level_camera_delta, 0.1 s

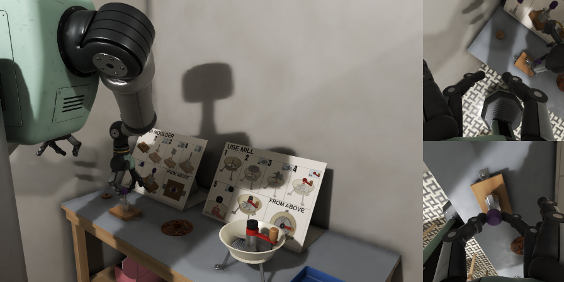R -336 518 1242, 0 100 1, 82 0 57, 20, tips 0 -19 145, 23 78 145, 0 19 147, -23 85 143. L -520 357 1209, 8 86 50, 99 0 -15, 28, tips 0 24 145, 23 -103 129, 0 -22 147, -23 -102 129. Base. Camera 621, 0 25 97, 100 0 0

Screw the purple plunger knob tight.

R500500500500516500485t500509497i500500500m500486495r500505497 L500500500t500500500i500500500m500500500r500501500 B500500500
